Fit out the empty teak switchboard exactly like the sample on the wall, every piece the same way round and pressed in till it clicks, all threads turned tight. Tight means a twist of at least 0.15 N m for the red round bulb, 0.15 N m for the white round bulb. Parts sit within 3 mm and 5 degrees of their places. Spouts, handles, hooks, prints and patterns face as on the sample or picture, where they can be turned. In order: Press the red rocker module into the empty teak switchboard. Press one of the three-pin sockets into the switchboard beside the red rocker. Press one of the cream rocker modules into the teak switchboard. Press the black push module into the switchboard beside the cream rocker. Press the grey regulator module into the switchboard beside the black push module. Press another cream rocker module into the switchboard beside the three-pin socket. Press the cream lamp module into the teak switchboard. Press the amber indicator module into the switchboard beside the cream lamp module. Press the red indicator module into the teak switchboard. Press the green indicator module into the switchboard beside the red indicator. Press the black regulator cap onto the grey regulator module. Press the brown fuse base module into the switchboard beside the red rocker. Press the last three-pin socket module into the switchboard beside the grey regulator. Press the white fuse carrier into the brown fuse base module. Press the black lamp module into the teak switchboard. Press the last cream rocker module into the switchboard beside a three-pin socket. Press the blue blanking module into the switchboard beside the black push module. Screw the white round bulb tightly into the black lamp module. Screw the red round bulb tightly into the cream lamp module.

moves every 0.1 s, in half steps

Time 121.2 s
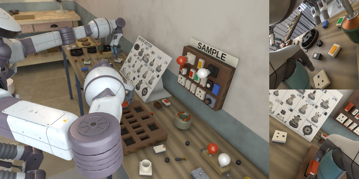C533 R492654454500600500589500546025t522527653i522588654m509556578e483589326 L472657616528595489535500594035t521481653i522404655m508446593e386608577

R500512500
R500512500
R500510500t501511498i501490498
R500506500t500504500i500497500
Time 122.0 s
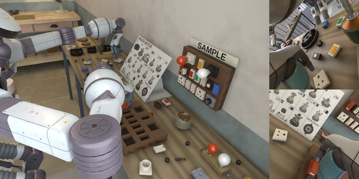C533 R492656454500600500589500546028t522524654i522589654m509556578e484590326 L472657616528595489535500594035t521481653i522404655m508446593e386608577

Rt500498499i500504500
Rt500497499i499506500
hold
Rt500499500i499505500
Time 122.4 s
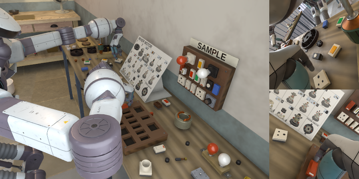C533 R492656454500600500589500546032t522522653i522593654m509556578e484590326 L472657616528595489535500594035t521481653i522404655m508446593e386608577

hold
Ri500503501
R502498501
R502486501
R502476501e498484499
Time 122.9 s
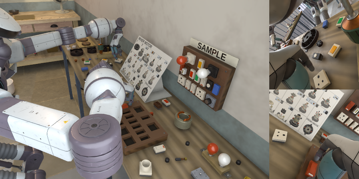C533 R492655454500600500589500546034t522522653i522596655m509556578e484590326 L472657616528595489535500594035t521481653i522404655m508446593e386608577

R500474500i500498500m500499506e498484499
R498482499t500501501m500499514e497488501
R500492500t499505501i500495500
Rt500508500i501492500m500500509
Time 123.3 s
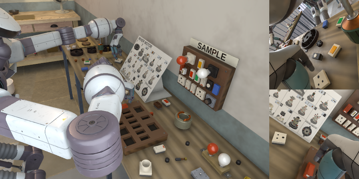C533 R492652454500600500589500546031t522523654i522594655m509554590e483588326 L472657616528595489535500594035t521481653i522404655m508446593e386608577

Rt500511500i501490500
Rt500512500i501489500
Rt500511500i501489500
Rt500501499i500496499
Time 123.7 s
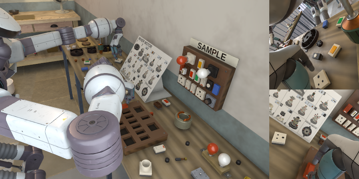C533 R492652454500600500589500546011t521536654i523581655m509554593e483588326 L472657616528595489535500594035t521481653i522404655m508446593e386608577

Rt500506498i501492498m500500497
Rt499502500i500498500m500501500
Rt500501500i500499500m499500500
Rt501504499i501496499m500500498
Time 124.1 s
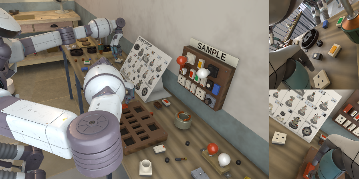C533 R492652454500600500589500546006t521539653i524577654m508554592e483588326 L472657616528595489535500594035t521481653i522404655m508446593e386608577

Rt500500501i500500501m500500501
Rt500501500i500500501
Rt500505499i500496499m500500499
Rt500501500i500499500m500500501
